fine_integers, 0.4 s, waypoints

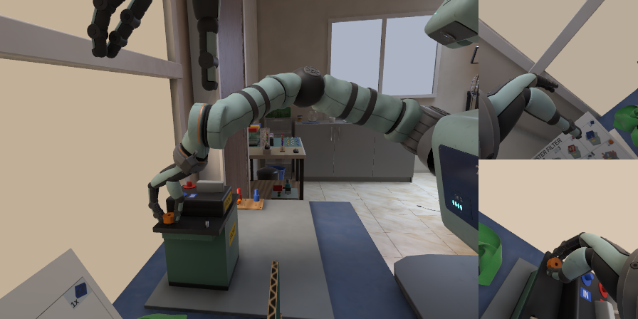R 652 -3 186, 0 0 -100, 98 -21 0, 16, tips 11 22 104, 21 49 105, 5 53 105. L 538 241 445, 34 0 -94, -94 0 -34, 81, tips 13 10 103, 18 -89 104, 3 -90 105. Base. Camera 426 501 413, 15 -96 -22, -99 -15 -4
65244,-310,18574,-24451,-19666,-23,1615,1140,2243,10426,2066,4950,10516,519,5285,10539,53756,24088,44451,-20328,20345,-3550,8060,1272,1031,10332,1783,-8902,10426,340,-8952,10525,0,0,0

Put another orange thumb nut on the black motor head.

65176,-407,18495,-27854,-14506,48,108,1376,4298,9752,1850,3939,10113,493,3989,9940,53774,24052,44455,-20317,20342,-3530,8060,1271,1030,10332,1783,-8903,10426,340,-8952,10525,-18,-7,-3
